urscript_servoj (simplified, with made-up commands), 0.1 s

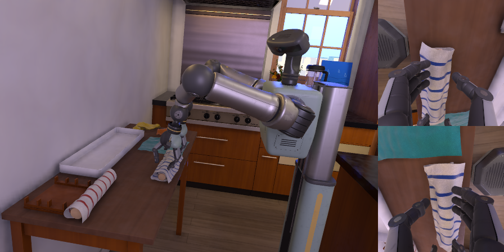R joints 111 24 -115 109 -68 2 -6, 533 -98 70, 19 0 -98, -98 0 -19, 44, tips 0 -32 145, 23 30 147, 0 30 147, -23 30 146. L joints 110 21 -113 108 -68 1 -5, 535 73 69, 21 0 -98, 98 -1 21, 44, tips 0 32 145, 23 -30 147, 0 -30 147, -23 -31 146. Torso joints 684. Base. Camera 315 1155 545, 11 -96 -27, -99 -14 8
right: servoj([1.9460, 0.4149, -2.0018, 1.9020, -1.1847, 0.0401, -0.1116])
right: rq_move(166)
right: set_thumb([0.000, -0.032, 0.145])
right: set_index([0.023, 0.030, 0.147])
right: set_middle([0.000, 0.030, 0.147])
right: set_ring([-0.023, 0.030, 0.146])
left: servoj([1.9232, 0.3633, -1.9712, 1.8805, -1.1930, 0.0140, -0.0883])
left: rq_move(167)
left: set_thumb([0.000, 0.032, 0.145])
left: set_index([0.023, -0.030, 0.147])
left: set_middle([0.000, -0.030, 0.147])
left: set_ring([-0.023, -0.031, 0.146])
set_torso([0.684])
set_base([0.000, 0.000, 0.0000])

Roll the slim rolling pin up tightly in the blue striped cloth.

right: servoj([1.9781, 0.4285, -2.0257, 2.0188, -1.1587, -0.1214, -0.0213])
right: rq_move(204)
right: set_thumb([0.000, -0.021, 0.145])
right: set_index([0.023, 0.019, 0.147])
right: set_middle([0.000, 0.019, 0.147])
right: set_ring([-0.023, 0.019, 0.146])
left: servoj([1.9441, 0.3693, -1.9790, 1.9854, -1.1912, -0.1412, 0.0058])
left: rq_move(205)
left: set_thumb([0.000, 0.020, 0.145])
left: set_index([0.023, -0.018, 0.147])
left: set_middle([0.000, -0.019, 0.147])
left: set_ring([-0.023, -0.020, 0.146])
set_torso([0.685])
